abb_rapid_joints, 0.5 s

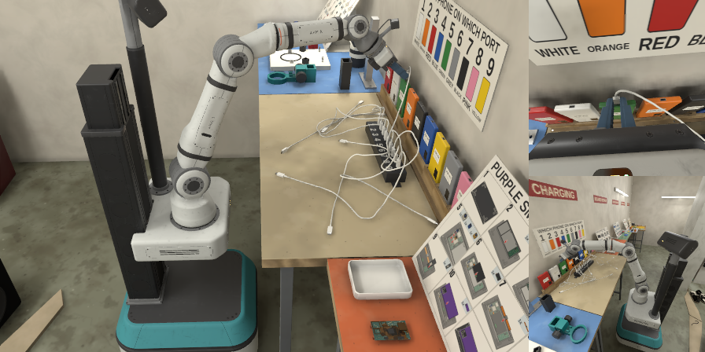R joints -18 19 72 -21 44 27, 735 163 182, 75 -1 -66, -1 -100 1, 11. Torso joints 208. Base. Camera 280 -1175 772, 1 81 -59, 100 -2 -1
MoveAbsJ [-18.1,18.5,72.2,-21.0,43.9,27.3], vmax, fine, tool0;
g_MoveTo 10.6;
Set_torso [208.0];
Set_base [0.0,0.0,0.0];

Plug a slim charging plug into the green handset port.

MoveAbsJ [-18.1,18.6,73.4,-21.3,43.0,27.8], vmax, fine, tool0;
g_MoveTo 0.0;
